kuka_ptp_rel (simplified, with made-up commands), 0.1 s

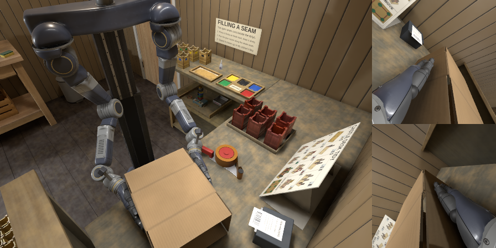R joints -88 18 120 72 82 -53 -15, 511 -102 130, 45 89 -1, 86 -44 -25, 31, tips 55 104 74, 27 144 96, 4 154 101, -18 146 96, -40 124 84. L joints 32 -4 -31 71 110 -31 -19, 515 56 130, 41 -91 -1, -88 -40 25, 30, tips 55 -104 74, 27 -144 96, 5 -154 102, -18 -147 95, -40 -125 83. Torso joints 744. Base. Camera 925 -156 862, -65 34 -67, 49 87 -3

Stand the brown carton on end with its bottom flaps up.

R: PTP_REL {A1 -0.68, A2 0.93, A3 0.01, A4 4.24, A5 -6.22, A6 -0.29, A7 7.66}
R: GRIP(29.5)
R: SET_index({index_x -0.4, index_y -1.3, index_z 0.9})
R: SET_ring({ring_x 0.9, ring_y -0.3, ring_z 0.9})
L: PTP_REL {A1 -1.03, A2 -0.62, A3 1.20, A4 4.41, A5 -10.75, A6 0.83, A7 12.33}
L: GRIP(28.8)
L: SET_little({little_x -0.1, little_y 0.4, little_z 1.2})
